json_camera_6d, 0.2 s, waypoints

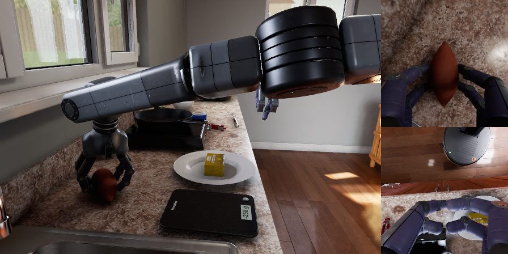R 275 -42 984, -1 96 27, -17 27 -95, 0, tips 0 0 176, 22 14 130, -22 13 130, -22 -13 130. L -240 155 744, -17 86 48, 90 -7 43, 52, tips 22 35 176, 22 -36 176, -22 -34 176, -22 36 175. Camera 390, 0 -96 -28
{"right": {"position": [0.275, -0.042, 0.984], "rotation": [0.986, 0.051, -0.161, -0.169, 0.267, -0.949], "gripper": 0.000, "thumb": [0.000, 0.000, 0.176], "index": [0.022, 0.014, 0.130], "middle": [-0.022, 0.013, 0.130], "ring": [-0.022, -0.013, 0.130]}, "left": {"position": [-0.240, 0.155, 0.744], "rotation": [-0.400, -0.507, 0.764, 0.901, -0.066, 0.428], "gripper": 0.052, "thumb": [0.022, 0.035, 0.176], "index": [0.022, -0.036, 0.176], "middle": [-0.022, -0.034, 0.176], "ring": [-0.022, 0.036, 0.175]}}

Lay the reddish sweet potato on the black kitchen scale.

{"right": {"position": [0.275, -0.042, 0.984], "rotation": [0.986, 0.051, -0.161, -0.169, 0.267, -0.949], "gripper": 0.000, "thumb": [0.000, 0.000, 0.176], "index": [0.022, 0.014, 0.131], "middle": [-0.022, 0.013, 0.130], "ring": [-0.022, -0.013, 0.130]}, "left": {"position": [-0.236, 0.143, 0.739], "rotation": [-0.400, -0.508, 0.763, 0.901, -0.065, 0.429], "gripper": 0.037, "thumb": [0.022, 0.020, 0.172], "index": [0.022, -0.015, 0.170], "middle": [-0.022, -0.014, 0.170], "ring": [-0.022, 0.014, 0.169]}}
